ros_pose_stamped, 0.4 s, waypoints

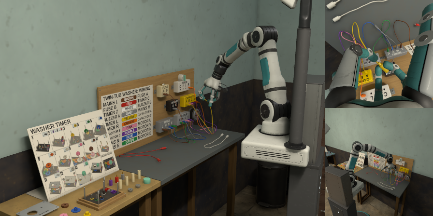R 518 -307 235, 38 10 -92, 89 22 40, 19, tips 0 -17 133, 113 -37 129, 11 14 133, -11 14 133, -112 -36 130. Base. Camera -256 1889 721, 42 -88 -22, -90 -43 0
pose: {position: {x: 0.5179, y: -0.3072, z: 0.2351}, orientation: {x: 0.606, y: 0.770, z: 0.160, w: 0.122}}
gripper: {position: 0.0195}
thumb: {thumb_x: 0.0000, thumb_y: -0.0173, thumb_z: 0.1325}
index: {index_x: 0.1128, index_y: -0.0367, index_z: 0.1289}
middle: {middle_x: 0.0113, middle_y: 0.0139, middle_z: 0.1326}
ring: {ring_x: -0.0114, ring_y: 0.0140, ring_z: 0.1328}
little: {little_x: -0.1120, little_y: -0.0365, little_z: 0.1299}
base: {forward: 0.0000, left: 0.0000, turn_left: 0.000}

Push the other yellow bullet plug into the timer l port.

pose: {position: {x: 0.5940, y: -0.3722, z: 0.2436}, orientation: {x: 0.709, y: 0.650, z: 0.183, w: 0.203}}
gripper: {position: 0.0049}
thumb: {thumb_x: 0.0000, thumb_y: -0.0171, thumb_z: 0.1324}
index: {index_x: 0.1130, index_y: -0.0370, index_z: 0.1289}
middle: {middle_x: 0.0009, middle_y: 0.0119, middle_z: 0.1277}
ring: {ring_x: -0.0009, ring_y: 0.0130, ring_z: 0.1288}
little: {little_x: -0.1137, little_y: -0.0371, little_z: 0.1281}
